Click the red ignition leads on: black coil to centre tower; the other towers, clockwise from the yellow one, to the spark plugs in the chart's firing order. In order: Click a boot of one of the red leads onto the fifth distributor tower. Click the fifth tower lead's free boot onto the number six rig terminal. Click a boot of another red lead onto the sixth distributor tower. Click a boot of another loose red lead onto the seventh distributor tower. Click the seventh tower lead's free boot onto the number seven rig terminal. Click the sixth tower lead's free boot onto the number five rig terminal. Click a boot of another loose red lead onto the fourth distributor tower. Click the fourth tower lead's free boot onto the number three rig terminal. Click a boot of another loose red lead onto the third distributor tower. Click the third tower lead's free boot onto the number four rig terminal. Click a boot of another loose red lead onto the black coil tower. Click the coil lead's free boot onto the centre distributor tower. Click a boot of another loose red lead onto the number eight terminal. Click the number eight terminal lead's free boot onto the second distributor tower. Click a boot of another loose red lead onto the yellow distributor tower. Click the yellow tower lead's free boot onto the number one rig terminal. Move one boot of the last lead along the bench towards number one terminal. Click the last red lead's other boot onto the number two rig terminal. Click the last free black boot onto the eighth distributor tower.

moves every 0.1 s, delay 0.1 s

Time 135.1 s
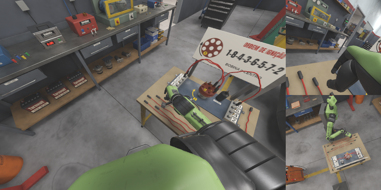C555 R539631342488594531509470595009t515529624i515563625m506544574r490540566e594613254 E482556

B526499438
B527498437
B524499444
B518499457
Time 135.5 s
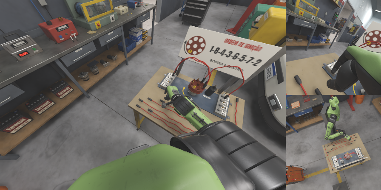C556 R539631342488594531509470595009t515529624i515563625m506544574r490540566e595612253 E482556

B510500477
R500499499 B504500488
B500500482
B499500466
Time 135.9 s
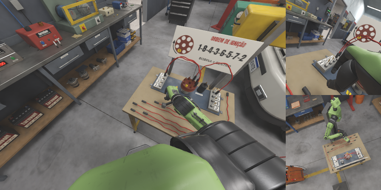C556 R539632341488594531509470595009t515529624i515563625m506544574r490540566e595612253 E482556

B499500455
B500500459
B500500475
hold
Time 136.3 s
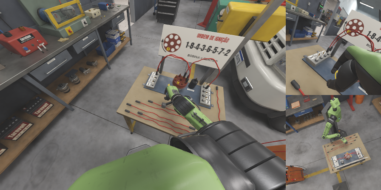C556 R539631342488594531509470595009t515529624i515563625m506544574r490540566e595612253 E482556

R498500501
hold
hold
hold
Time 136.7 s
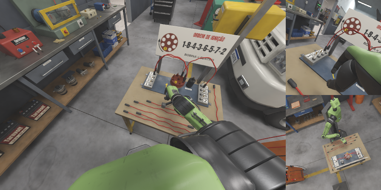C556 R539631342488594531509470595009t515529624i515563625m506544574r490540566e595613253 E482556

R499503501499501501500
R495518508497506506500
R490534515494511512500
R482544517491513515500
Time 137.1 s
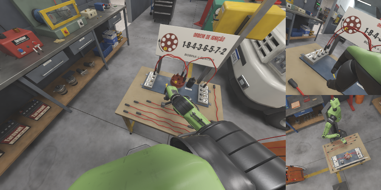C556 R538634343486594530513472595009t515529624i515563625m506544574r490540566e591616252 E482556

R475544515491512516500
R472538511492510515500
R473531507493507512500
R477524504494505509500
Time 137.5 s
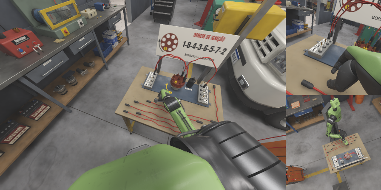C556 R530650348471593522532487594009t515529624i515563625m506544574r490540566e570628251 E482556

R481518502495503507500
R488509501498502504500
hold
R500500499500500500500
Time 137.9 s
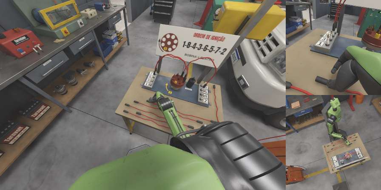C556 R520660350461590517539499592009t515529624i515563625m506544574r490540566e559631251 E482556

hold
R500500500
hold
R496504502500500501500t500498500i500503500
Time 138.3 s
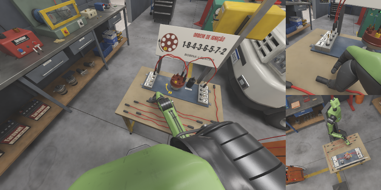C556 R520660350460590517539500592009t515529624i515563625m506544574r490540566e559631251 E482556

R490511504501500503500
R489516505501500504500
R493517504501500503500
R497515502501500502500
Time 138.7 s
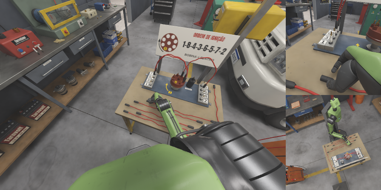C556 R516664351457588518539500592012t515527624i515566625m506544574r490540566e556632251 E482556

R500513500
R501509499
hold
hold
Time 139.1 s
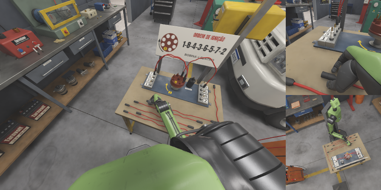C556 R516669352456588518539500592012t515527624i515566625m506544574r490540566e555632250 E482556

Rt501504500i500498500
Rt500505500i500497500
hold
Rt500504500i500497500
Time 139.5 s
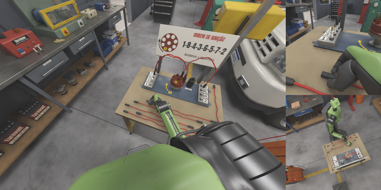C556 R516669351456588518539500592008t515531624i515564625m507544574r490540566e555632250 E482556

Rt500503500i500497500
Rt500503500i500497500
Rt500504500i500496500
Rt500504499i500496499
Rt501512496i502488496m500500497r500500498
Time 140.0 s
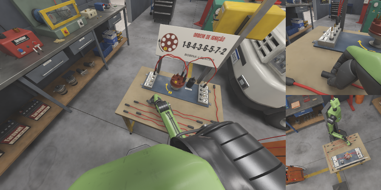C556 R516669352456588519539500592003t515534625i515561626m507544574r490540566e555632250 E482556

Rt502520492i503481492r500500497
Rt503521492i504480492m500500497
Rt502521492i504479492m500500497r500500497
Rm500500497r500500497
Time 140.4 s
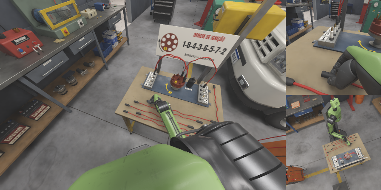C556 R516669351456588518539500592001t515536624i516560625m507544571r490540563e555632250 E482556

Rm500500497
Rm500500497r500500497
Rt504518493i501482492
Rt502508498i500493498m500500501r500500499
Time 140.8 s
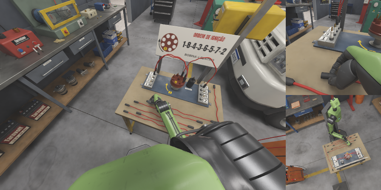C556 R516669352456588518539500592001t514536624i518560625m507544567r490540559e555632250 E482556

Rt500499500i500501500r500500502
Rt500498500i500502500
Rt500497500i500503500
Rt500496500i500503500
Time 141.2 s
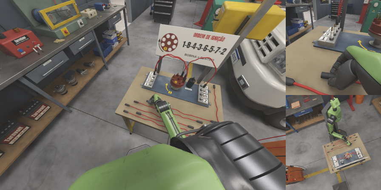C556 R516669352456588519539500592004t514533624i518562625m507544568r490540561e555632250 E482556

Rt500495500i499504500m500500502r500500502
Rt501496500i498502500m500500504r500500504
Rt501503500i497498500m500500506r500500505
Rt501505500i498496500
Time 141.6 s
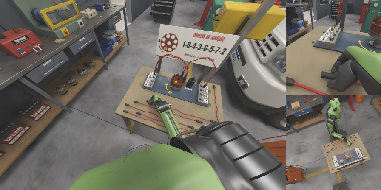C556 R516669352456588519539500592011t514529624i516566626m507544571r490540564e555632250 E482556

Ri500495500
Rt501504500i501494500
Rt500504500i501494500
Rt501505499i501494498m500500499
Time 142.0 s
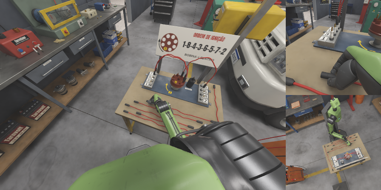C556 R516669352456588519539500592004t515533624i516561626m507544575r490540566e555632250 E482556

Rt501513495i502486494m500500497r500500497
R499500500t503521491i504479490
Rt503522491m500500497r500500497
Ri503480492m500500497r500500497
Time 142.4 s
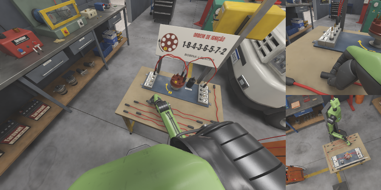C556 R516669351456588518538500592001t515535624i518559625m507544572r490540563e555632250 E482556

Rt502521492i501479491m500500497
Rm500500497r500500497
Rt503521492m500500497r500500497
R500499500
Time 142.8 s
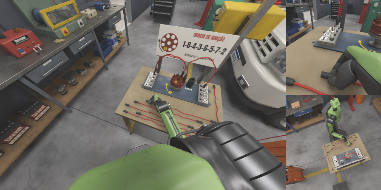C556 R516669352456588518538500592001t515535624i516559625m507544569r490540561e555632250 E482556

R500490500503499500500m500500497r500501497
R501479500506498499500
R505471504508495496500m500500497
R509470508510493492500r500501499
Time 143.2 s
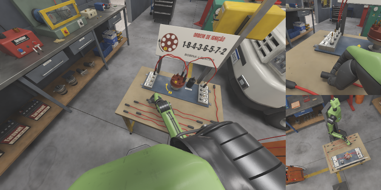C556 R516663352456587522536495593002t515535624i516559625m507544565r490541557e556632250 E482556

R512472512510491488500
R514475514510490486500
R515476515510490484500
R515476515510490483500
